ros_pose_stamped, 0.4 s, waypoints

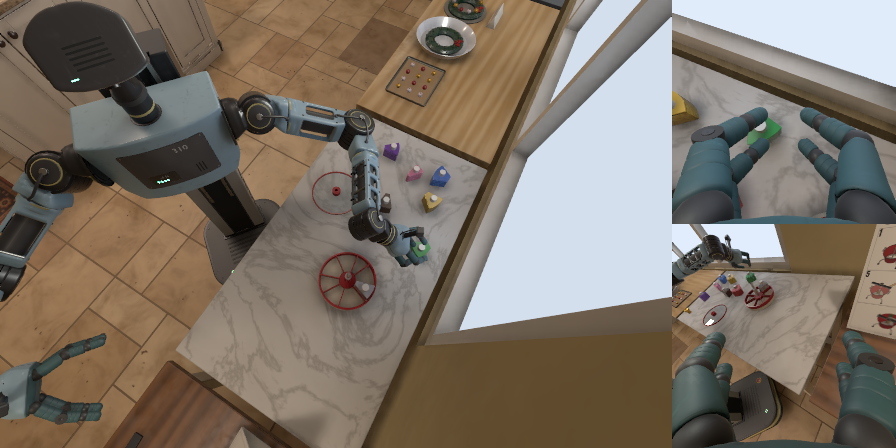R 534 -240 298, 16 84 -53, 89 -36 -30, 112, tips 19 -66 131, 19 66 131, -19 66 131, -19 -66 131. L 526 522 133, 36 64 -68, 87 -49 0, 31, tips 19 23 131, 19 -24 131, -19 -24 131, -19 23 131. Base. Camera 672 195 946, -35 16 -92, 39 92 1
right_pose: {position: {x: 0.5344, y: -0.2396, z: 0.2984}, orientation: {x: -0.762, y: -0.428, z: -0.312, w: 0.373}}
right_gripper: {position: 0.1117}
right_thumb: {thumb_x: 0.0186, thumb_y: -0.0658, thumb_z: 0.1312}
right_index: {index_x: 0.0186, index_y: 0.0657, index_z: 0.1312}
right_middle: {middle_x: -0.0186, middle_y: 0.0657, middle_z: 0.1312}
right_ring: {ring_x: -0.0186, ring_y: -0.0657, ring_z: 0.1312}
left_pose: {position: {x: 0.5261, y: 0.5215, z: 0.1333}, orientation: {x: -0.790, y: -0.463, z: -0.348, w: 0.201}}
left_gripper: {position: 0.0308}
left_thumb: {thumb_x: 0.0186, thumb_y: 0.0232, thumb_z: 0.1312}
left_index: {index_x: 0.0186, index_y: -0.0237, index_z: 0.1313}
left_middle: {middle_x: -0.0186, middle_y: -0.0236, middle_z: 0.1310}
left_ring: {ring_x: -0.0186, ring_y: 0.0233, ring_z: 0.1309}
base: {forward: 0.0000, left: 0.0000, turn_left: 0.000}

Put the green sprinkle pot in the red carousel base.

right_pose: {position: {x: 0.5347, y: -0.2395, z: 0.2983}, orientation: {x: -0.761, y: -0.428, z: -0.313, w: 0.373}}
left_pose: {position: {x: 0.5113, y: 0.5701, z: 0.1181}, orientation: {x: -0.626, y: -0.668, z: -0.277, w: 0.292}}
left_index: {index_x: 0.0186, index_y: -0.0240, index_z: 0.1311}
left_middle: {middle_x: -0.0186, middle_y: -0.0237, middle_z: 0.1310}
left_ring: {ring_x: -0.0186, ring_y: 0.0225, ring_z: 0.1310}
